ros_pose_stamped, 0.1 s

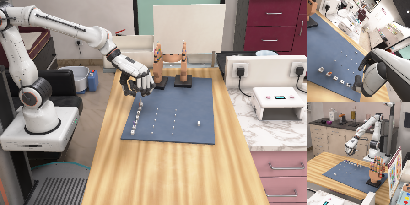R 540 -69 126, 6 -16 -98, 99 -13 9, 7, tips 24 46 155, 25 88 157, 9 62 105, -14 57 93, -30 55 84. Base. Camera 714 -1308 823, -8 86 -50, 100 8 -2
pose: {position: {x: 0.5401, y: -0.0688, z: 0.1258}, orientation: {x: 0.750, y: 0.656, z: -0.030, w: 0.084}}
gripper: {position: 0.0072}
thumb: {thumb_x: 0.0239, thumb_y: 0.0462, thumb_z: 0.1551}
index: {index_x: 0.0248, index_y: 0.0878, index_z: 0.1571}
middle: {middle_x: 0.0092, middle_y: 0.0615, middle_z: 0.1052}
ring: {ring_x: -0.0143, ring_y: 0.0567, ring_z: 0.0932}
little: {little_x: -0.0300, little_y: 0.0554, little_z: 0.0845}
base: {forward: 0.0000, left: 0.0000, turn_left: 0.000}

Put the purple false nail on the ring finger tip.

pose: {position: {x: 0.5311, y: -0.1114, z: 0.1012}, orientation: {x: 0.748, y: 0.655, z: -0.039, w: 0.102}}
gripper: {position: 0.0071}
thumb: {thumb_x: 0.0239, thumb_y: 0.0461, thumb_z: 0.1551}
index: {index_x: 0.0246, index_y: 0.0879, index_z: 0.1570}
middle: {middle_x: 0.0091, middle_y: 0.0615, middle_z: 0.1054}
ring: {ring_x: -0.0140, ring_y: 0.0563, ring_z: 0.0926}
little: {little_x: -0.0295, little_y: 0.0553, little_z: 0.0843}
base: {forward: 0.0001, left: 0.0001, turn_left: 0.000}
